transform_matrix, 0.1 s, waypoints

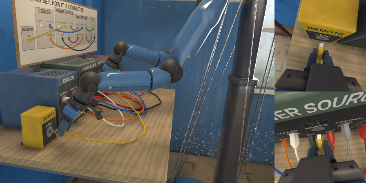R 606 96 148, 50 0 -86, -1 -100 -1, 22. L 610 484 61, 50 -1 -86, -1 -100 0, 22. Base. Camera 217 1180 427, 16 -95 -26, -98 -18 5
right matrix: 0.865 -0.009 0.502 0.606 -0.012 -1.000 0.002 0.096 0.502 -0.008 -0.865 0.148; gripper: 0.022
left matrix: 0.863 -0.007 0.504 0.610 -0.004 -1.000 -0.008 0.484 0.505 0.004 -0.863 0.061; gripper: 0.022
base: 0.000 0.000 0.000

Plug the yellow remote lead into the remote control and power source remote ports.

right matrix: 0.865 -0.009 0.502 0.622 -0.012 -1.000 0.002 0.095 0.502 -0.008 -0.865 0.150; gripper: 0.000
left matrix: 0.864 -0.005 0.504 0.624 -0.002 -1.000 -0.006 0.485 0.504 0.004 -0.864 0.060; gripper: 0.000
